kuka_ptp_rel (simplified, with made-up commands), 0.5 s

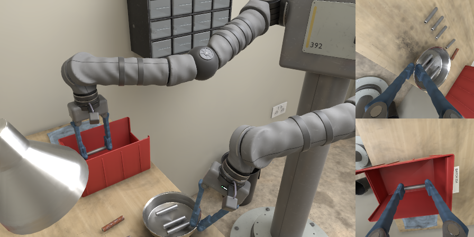R joints 70 8 62 46 -14 -120 -70, 628 -542 99, -1 0 -100, 90 -43 -1, 60. L joints 73 -10 -90 39 -117 62 -139, 674 -172 38, 25 -36 -90, 10 -91 39, 4. Camera 1140 42 641, -74 -43 -51, -50 87 -1

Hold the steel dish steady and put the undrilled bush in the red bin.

R: PTP_REL {A1 -4.04, A2 1.92, A3 -1.61, A4 -4.93, A5 1.11, A6 7.34, A7 -0.92}
R: GRIP(50.4)
L: GRIP(0.0)
